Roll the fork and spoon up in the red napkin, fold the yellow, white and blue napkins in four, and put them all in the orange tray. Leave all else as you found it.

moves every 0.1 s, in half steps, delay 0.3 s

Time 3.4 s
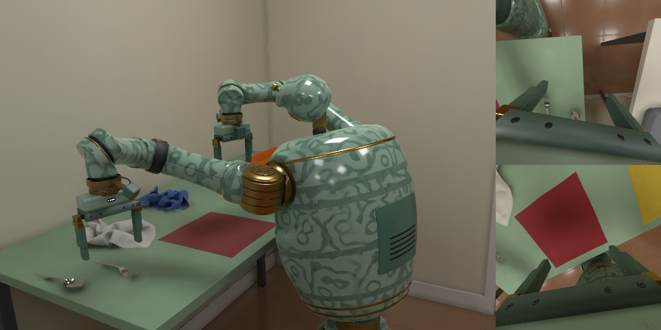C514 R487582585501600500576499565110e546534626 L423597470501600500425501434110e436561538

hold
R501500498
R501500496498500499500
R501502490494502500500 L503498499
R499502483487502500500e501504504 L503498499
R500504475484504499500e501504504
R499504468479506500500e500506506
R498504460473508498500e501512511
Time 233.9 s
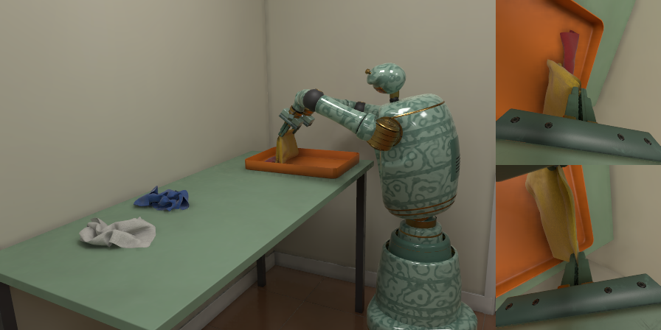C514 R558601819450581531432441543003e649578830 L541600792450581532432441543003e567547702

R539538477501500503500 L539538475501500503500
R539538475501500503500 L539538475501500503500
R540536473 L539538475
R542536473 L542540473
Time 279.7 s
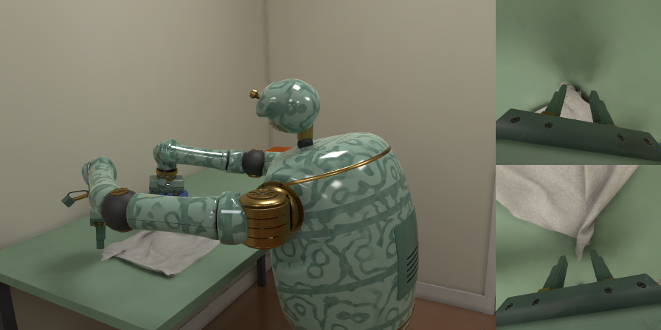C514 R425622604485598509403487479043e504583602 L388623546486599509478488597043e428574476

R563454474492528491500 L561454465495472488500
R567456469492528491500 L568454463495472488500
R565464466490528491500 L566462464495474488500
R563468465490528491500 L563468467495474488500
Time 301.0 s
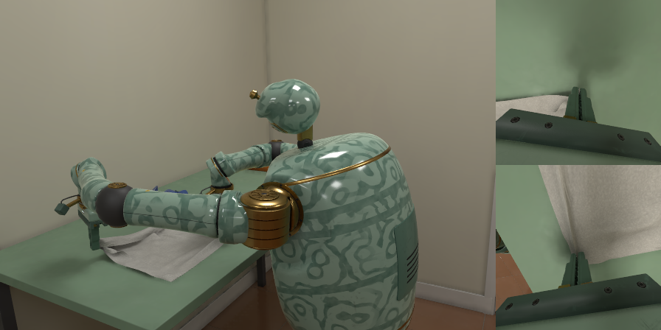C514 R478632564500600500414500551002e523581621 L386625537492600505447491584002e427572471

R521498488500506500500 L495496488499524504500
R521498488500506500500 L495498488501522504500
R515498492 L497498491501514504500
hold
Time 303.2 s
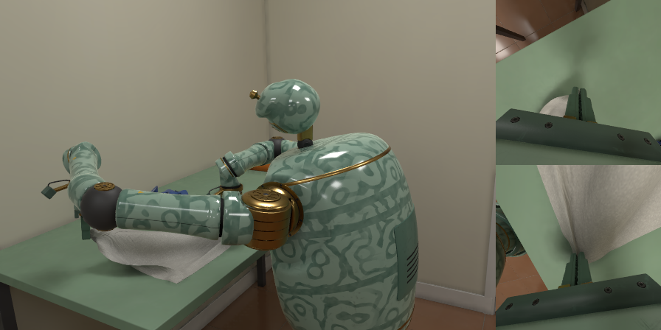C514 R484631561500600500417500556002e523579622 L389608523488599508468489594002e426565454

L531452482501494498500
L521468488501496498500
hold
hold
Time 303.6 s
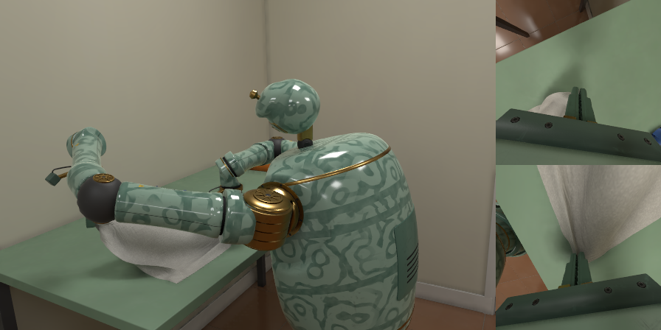C514 R484631561499600500417500556002e523579622 L395598519488599508463488592002e428558449

hold
hold
L502498501
hold
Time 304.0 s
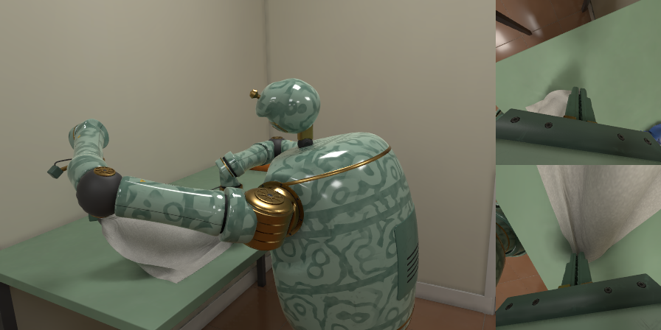C514 R484631561500600500417500556002e523579622 L396596519488599508462488592002e428558448

L504494501
L514468502
L524442503501500503500
L528432505503500505500
L526438504503500505500
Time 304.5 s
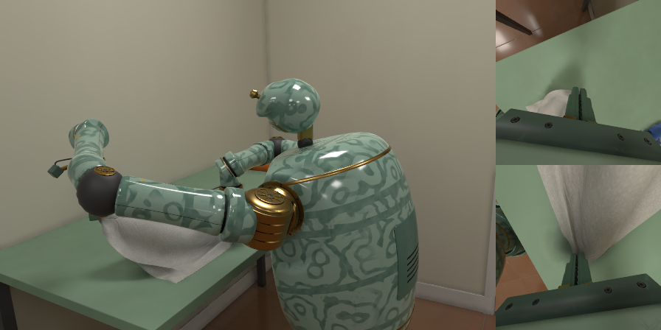C514 R484631561500600500417500556002e523579622 L397594519488599508462488592002e429556449

L524446503503500505500
L522450503503500505500
L522454503505500506500
L520458502505500506500
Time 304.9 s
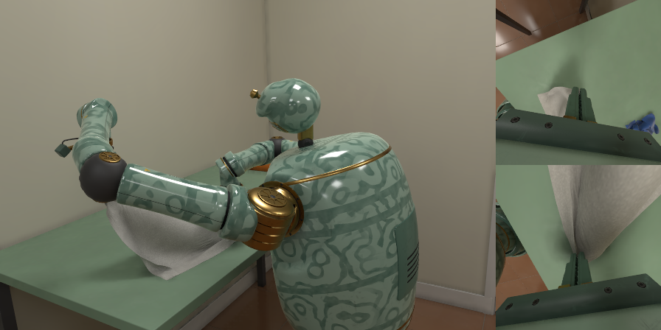C514 R484631561500600500417500556002e523579622 L402581520485598510462485591002e431549448

L517464499503500505500
L515470500503500505500
L510482501
L504492499
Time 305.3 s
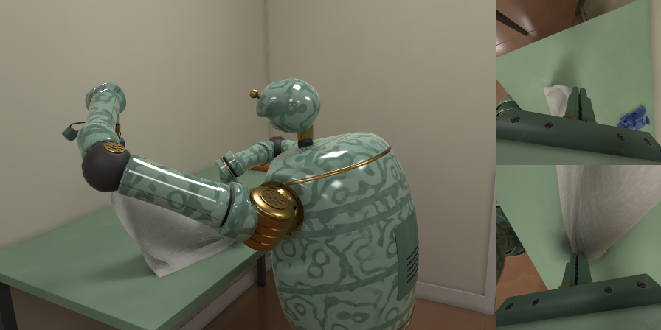C514 R484631561500600500417500556002e523579622 L406572520480597512463481591002e433544447

hold
hold
hold
hold
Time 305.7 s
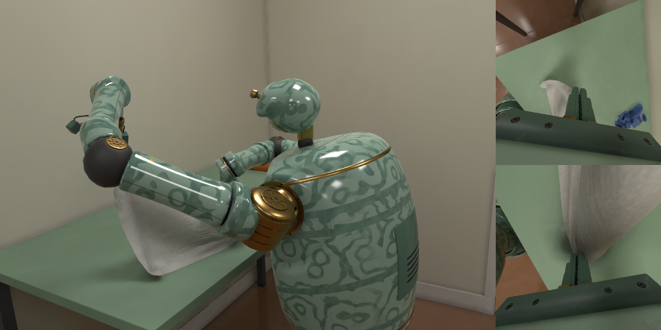C514 R484631561500600500417500556002e523579622 L407571520479597513463480591002e434543447

hold
hold
hold
hold
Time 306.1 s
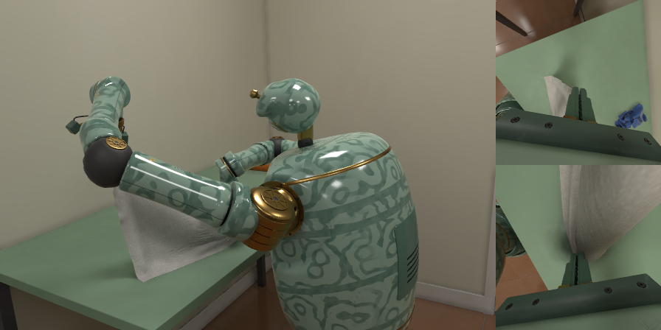C514 R484631561499600500417500556002e523579622 L407571520479597513463480591002e434543447

hold
hold
hold
hold
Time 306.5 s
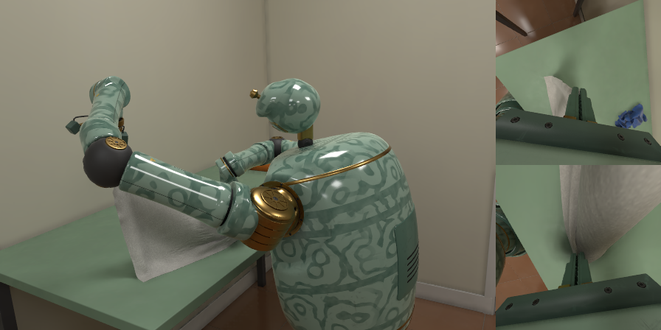C514 R484631561499600500417500556002e523579622 L407571520479597513463480591002e434543447

hold
hold
hold
hold
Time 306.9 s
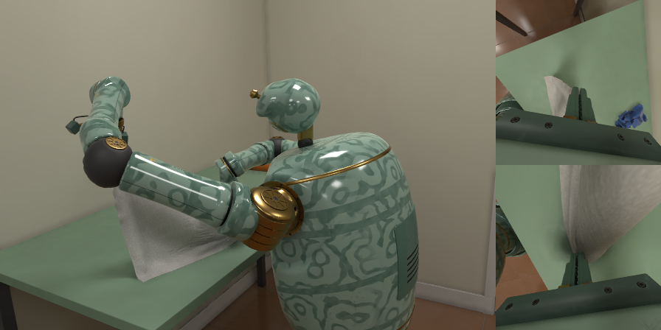C514 R484631561499600500417500556002e523579622 L407571520479597513463480591002e434543447

L484520516
L466542533
L460556542
L462558540
L465556537
L465558537
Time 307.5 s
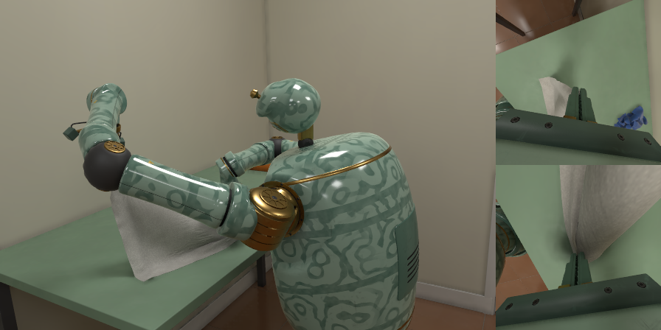C514 R484631561500600500417500556002e523579622 L402578526480597513463481591002e431548453

L465564537500498500500
L465568537501496498500
L467570540501496498500
L472570537501496498500
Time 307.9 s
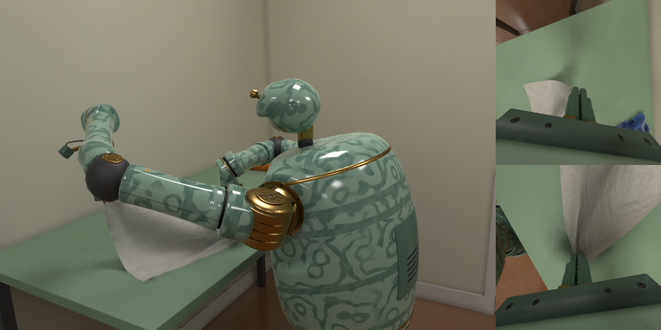C514 R484631561500600500417500556002e523579622 L393593535481597512462481591002e429556461

L475570532501496498500e500532540
L477570526501496498500
L483570522500496500500
L486572517502494501500
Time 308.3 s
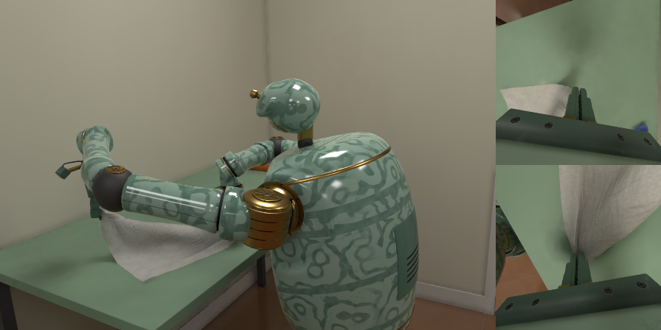C514 R484631561500600500417500556002e523579622 L388606542483598511459482590002e428564471

L489560513
L491544508502496501534
L494522505
L496502501500498500522
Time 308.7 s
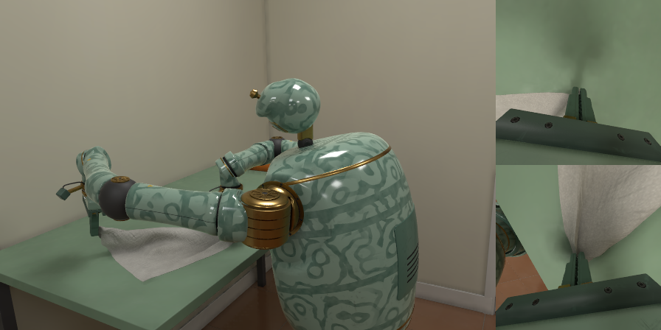C514 R484631561500600500417500556002e523579622 L384621546483598511456482588002e428572476

L496466492
L498436485
L512438474499496497500
L530454465496490492500
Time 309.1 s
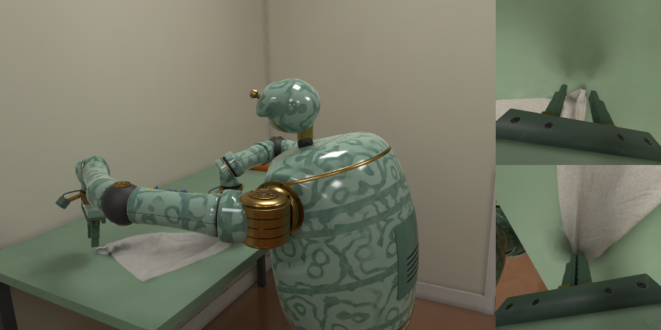C514 R484631561500600500417500556002e523579622 L383619546483598511455482587042e429572477

L550470453495486490500
L568478444495488488500e493470431
L579484441495488488500
R503498499500500500500 L581490442495486488500
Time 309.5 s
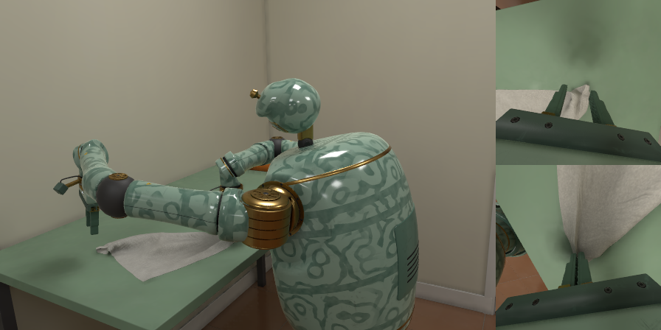C514 R484631561500600500417500556002e523579622 L388611539486599508449486585042e428566470

L579500447495486488500
R500500500 L576508453495488490500
L576518457495488490500
L578526459495488490500
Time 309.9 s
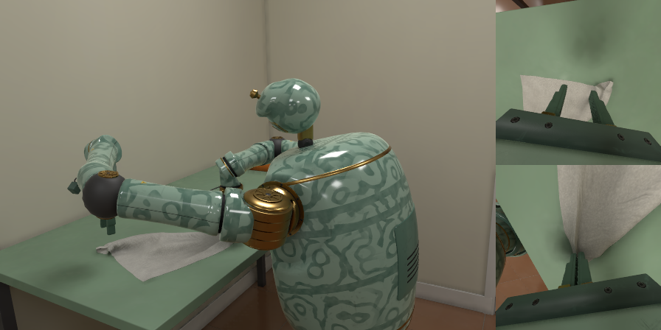C514 R484631561500600500417500556002e523579622 L404609527492600505441491580042e427561455

L579534462495486490500
L578538466495488490500
L551526478495492494500
hold
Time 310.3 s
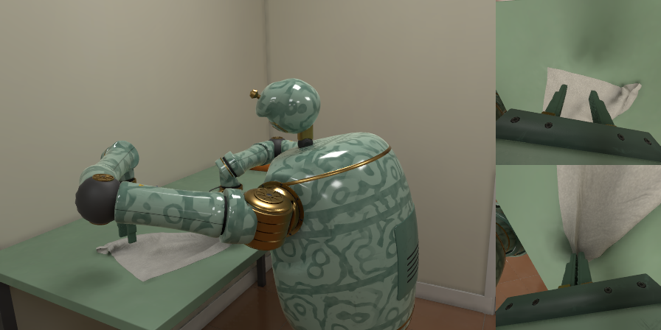C514 R484631561500600500417500556002e523579622 L420614519497600502434497575042e428561446

L504502499
L503500499501500498500
L503500499
L501504498
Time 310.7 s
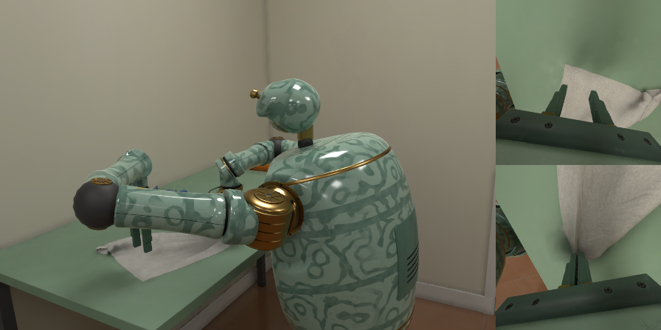C514 R484632561500600500417500556002e523579622 L426618516500600500431500572042e428562443

L501526490500504500500
L502550480500506500500
L503558478500506500500
L503552484500506500500
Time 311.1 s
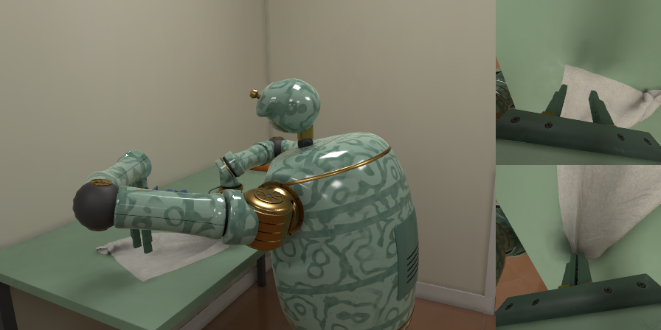C514 R484631561500600500417500556002e523579622 L426620515500600500432500573042e428563443

L502542492
L501534498
L500522500
L500512500
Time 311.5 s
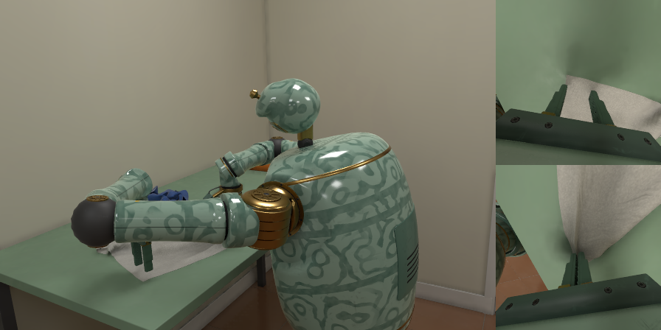C514 R484631561500600500417500556002e523579622 L426631512501600500434500576042e427570440

L503506499
L503504499
hold
hold
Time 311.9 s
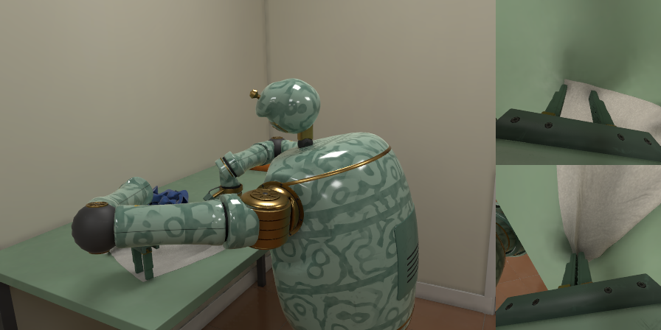C514 R484631561500600500417500556002e523579622 L426635512500600500435500576042e427572440

L500502500500502500494
hold
hold
hold
L503502499500500500494
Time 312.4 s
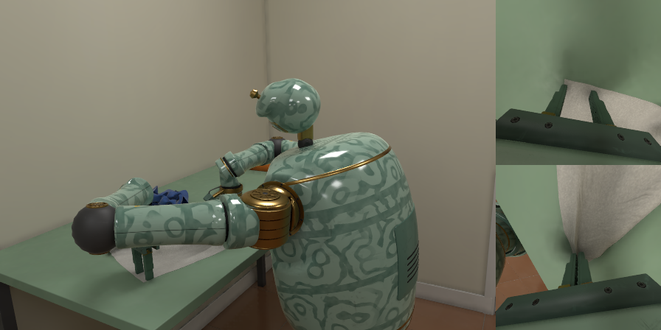C514 R484631561500600500417500556002e523579622 L426635512500600500435500576036e427572440

hold
hold
hold
L501502498498500499495
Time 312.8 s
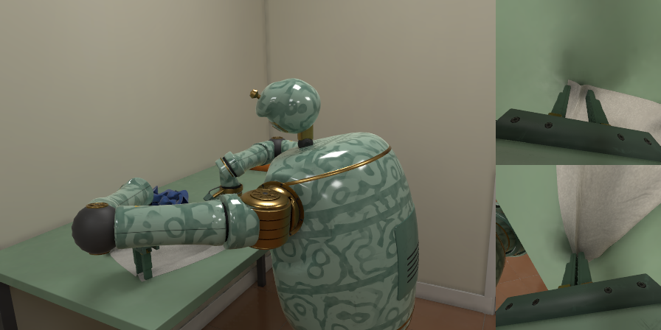C514 R484631561500600500417500556002e523579622 L426635512500600501435499576030e427572439

hold
hold
hold
L500502500500498500495
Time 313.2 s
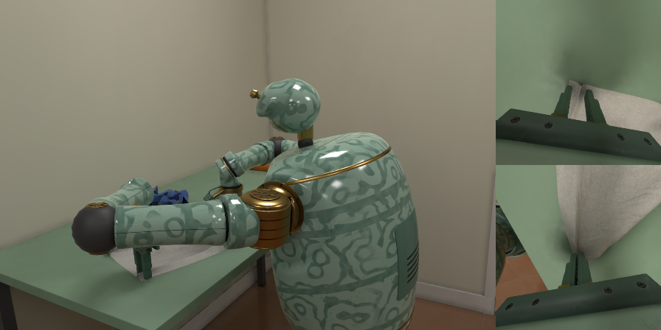C514 R484631561500600500417500556002e523579622 L426635512500600500435500576025e427572440

hold
hold
hold
L503502499500500500495
hold
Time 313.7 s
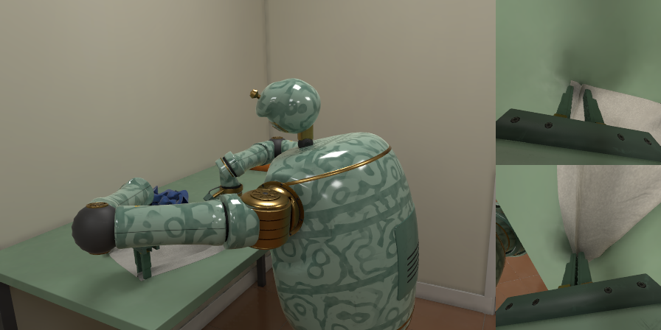C514 R484631561500600500417500556002e523579622 L426635512500600500435500576020e427572440

hold
hold
L500502500501502498495
hold
L501502498498500499500
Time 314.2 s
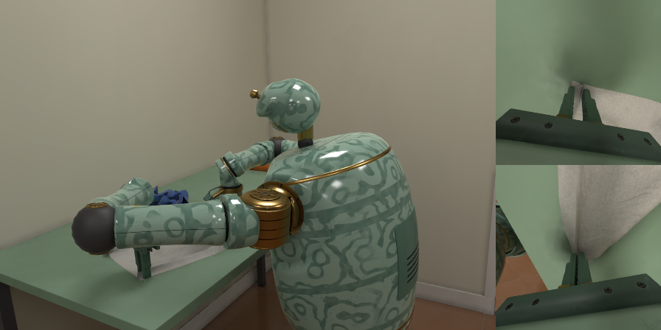C514 R484631561500600500417500556002e523579622 L426635512499600500434499576015e427572439

hold
L500502500500500500497
L500502500500500500497
hold
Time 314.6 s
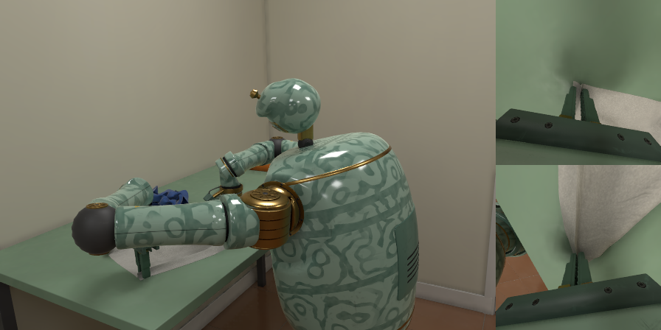C514 R484631561500600500417500556002e523579622 L426635512500600500435500576011e427572440

hold
L503502499500500500495
hold
hold
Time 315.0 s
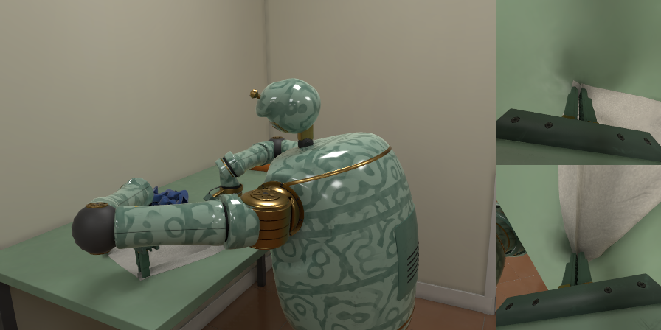C514 R484631561500600500417500556002e523579622 L426635512500600500435500576005e427572440

L500502500
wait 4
R491480508500504500500e500492500 L500474500500494500500
R480460517500508500500 L499444504502488501500
R471446525503506505500 L496430507505486506500
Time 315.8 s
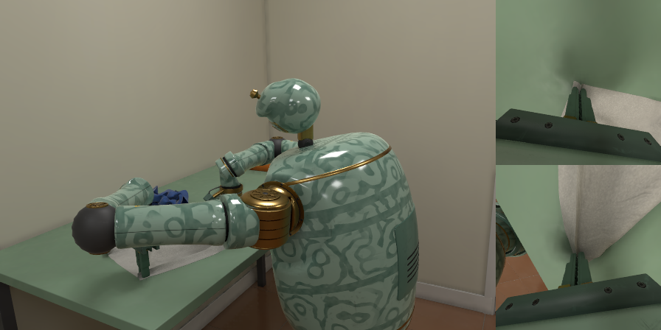C514 R484631561500600500417500556002e523579622 L426635512500600500435500576002e427572440

R468444530507502511500 L494432506505488510500
R464440535508500513500 L491436508507490513500
R461440536508500513500 L488438511509490511500e508464494
R458436539510500514500 L486436512511488512500e510460495
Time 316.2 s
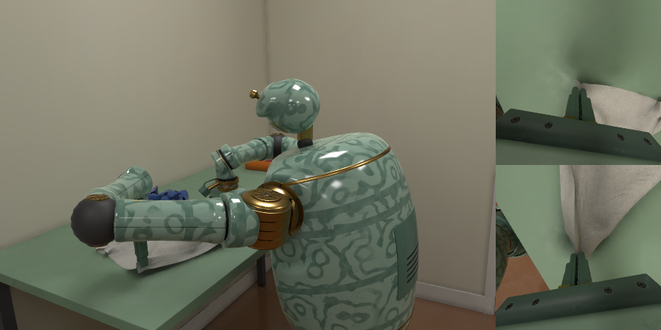C514 R479623565497600501419497559002e524573622 L426624513497600502429497571002e428565439

R459436535510500516500 L484436512510488514500e509466499
R458432535510498516500 L481434513510490514500
R456434532510498514500 L479432514510492514500
R456430532512496514500 L476430516510492514500
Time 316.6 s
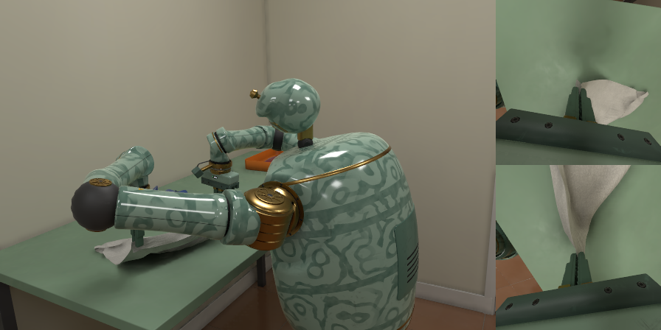C514 R471610572488599508420486558002e525565622 L423611515488599508425486564002e430558438

R457428530512496516500e495476490 L474428517512492514500
R456428532512496516500e493482489 L471428518512492514500
R454428532512496514500 L469428520512492514500
R452428531512496514500 L466428521512492514500
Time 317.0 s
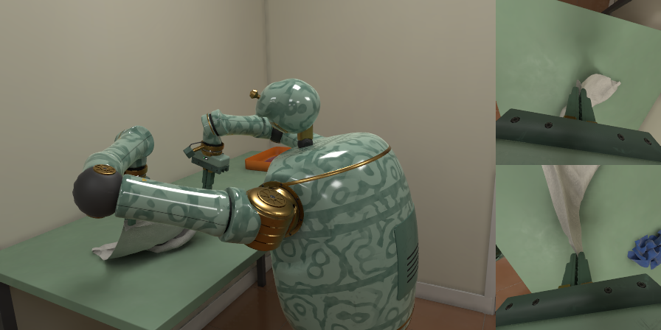C514 R460594580476596515421472555002e525559620 L417594519476596516423472557002e432552438

R452428531512496516500 L464428522512492516500
R452426533511496518500 L458424527511496518500
R449420534512498521500 L455422530512498521500
R448420532514500521500 L451422531514500521500
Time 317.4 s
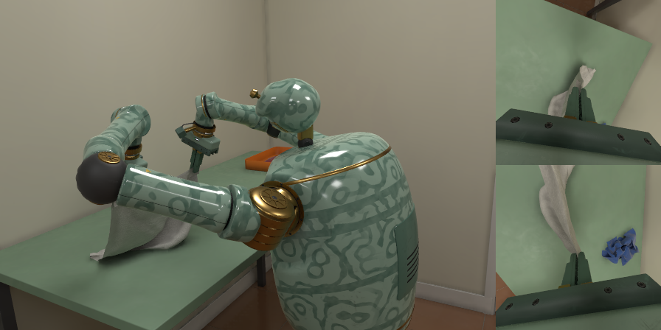C514 R452581586467592521423461550002e523554617 L411581523467592521423461550002e433547441

R448422532514500521500 L446422533514500521500
R448432532514500521500 L446430533514500521500
R449440534512500521500 L445440535514500521500
R450454532511500518500e471512478 L448452532511500518500
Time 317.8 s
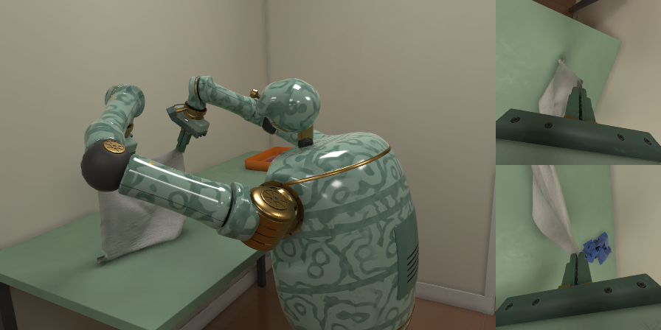C514 R441564593455585528428447545002e519551612 L401565529455585529429447545002e434543447

R451462531510500516500e475510480 L451462531508500515500
R453470529508502513500e477506478 L451468531508500513500e501498532
R455472530508500513500 L451474529508500513500
R456478526508500513500 L456476528508500513500
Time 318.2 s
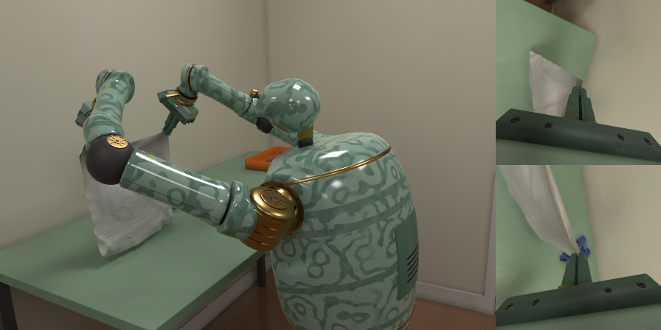C514 R430553600445576535436435540002e514551608 L390553536445576535436435540002e434543454

R459486525507500511500 L461486525507500513500
R472494516504500508500 L474494517
hold
hold
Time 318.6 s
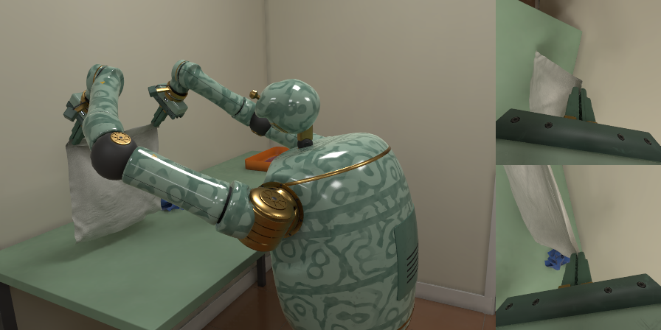C514 R419548607439569539442427537002e510552603 L379548543438568539442427537002e434543460

R503496499
hold
R500500500 L500500500
hold
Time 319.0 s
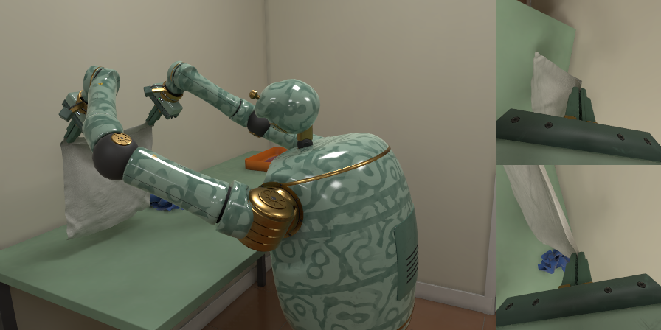C514 R418547608437567540443426536002e509552603 L378548544438567540443426536002e433544461

hold
hold
hold
hold
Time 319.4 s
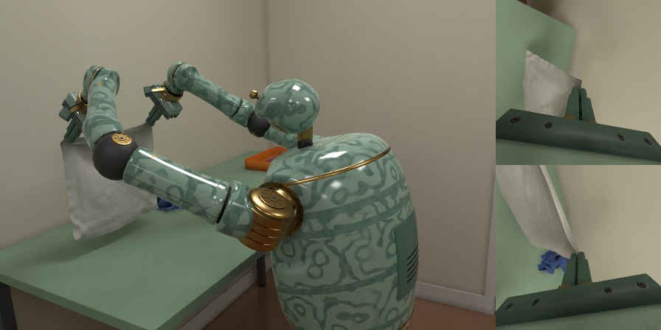C514 R418547608437567539443426536002e509552603 L378548544438567540443426536002e433544461

hold
hold
hold
hold
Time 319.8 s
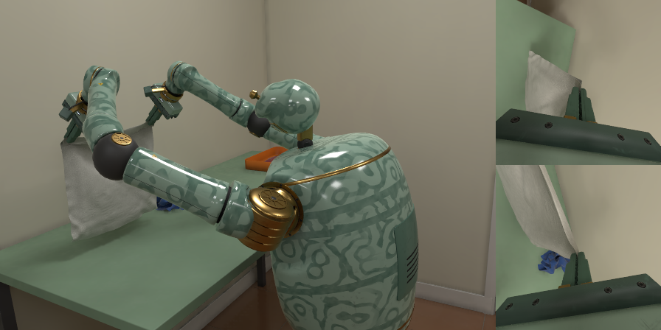C514 R418547608437567539443426536002e509552603 L378548544438567540443426536002e433544461

hold
hold
hold
hold
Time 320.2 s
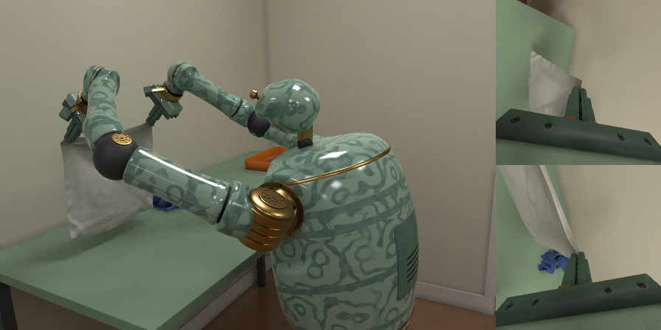C514 R418547608437567539443426536002e509552603 L378548544438567540443426536002e433544461

hold
hold
hold
hold
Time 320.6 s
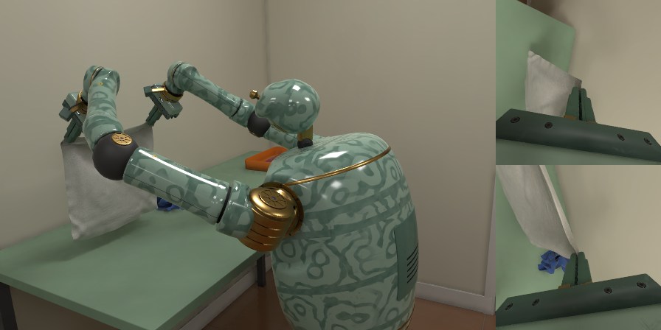C514 R418547608437567539443426536002e509552603 L378548544438567540443426536002e433544461

hold
hold
hold
hold
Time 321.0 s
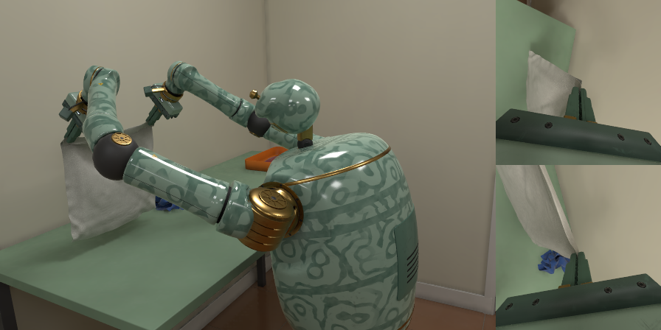C514 R418547608437567539443426536002e509552603 L378548544438567540443426536002e433544461

hold
hold
hold
hold
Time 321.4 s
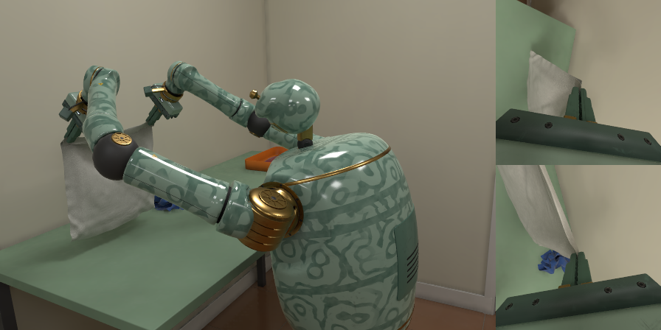C514 R418547608437567539443426536002e509552603 L378548544438567540443426536002e433544461

hold
hold
hold
hold
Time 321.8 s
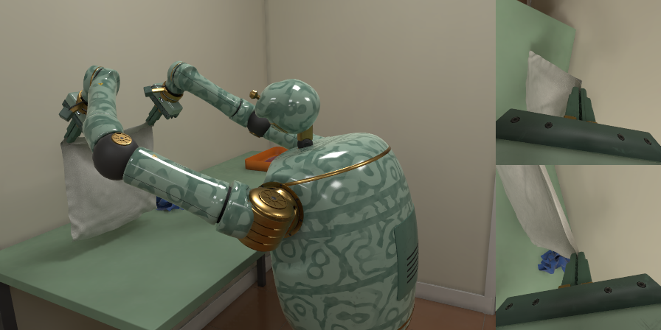C514 R418547608437567539443426536002e509552603 L378548544438567540443426536002e433544461

hold
hold
R503522497 L503522499
R506546495499500497500 L505546497499500497500
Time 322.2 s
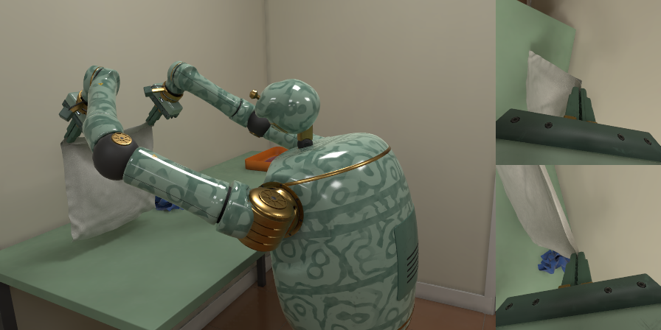C514 R418547608437567539443426536002e509552603 L378548544438567540443426536002e433544461

R508560496497500495500 L508560494
R513558492497500495500 L513560492497500495500
R531560480494500492500 L531562480495500490500
R547562471492500487500 L547562471490500486500
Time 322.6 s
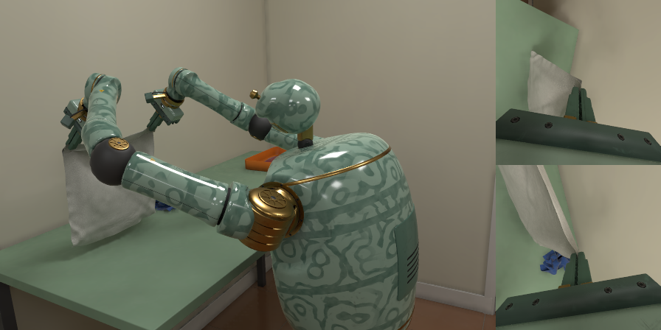C514 R418555607438568539442427537002e510557606 L378556544438568539442427537002e432547458

R555564465490500484500 L557564466490500484500
R560566462492500487500 L560566462492500485500
R560566462492500487500 L560568462492500487500
R559564464492500487500 L560566462492500487500
